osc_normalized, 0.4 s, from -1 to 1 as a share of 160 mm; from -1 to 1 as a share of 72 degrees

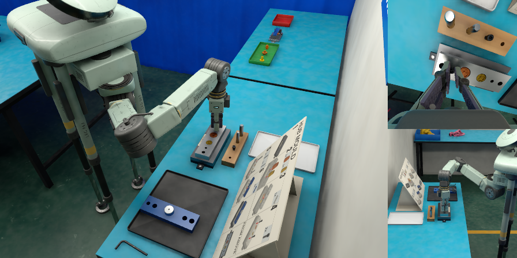R 514 238 874, 0 0 -100, 68 -74 0, 9. Base. Camera 1137 -388 1620, -59 48 -65, 66 75 -4

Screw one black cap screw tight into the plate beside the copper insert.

[-0.003, -0.004, -0.001, -0.001, -0.002, -0.695, 1.00, 0.000, 0.000, 0.000]
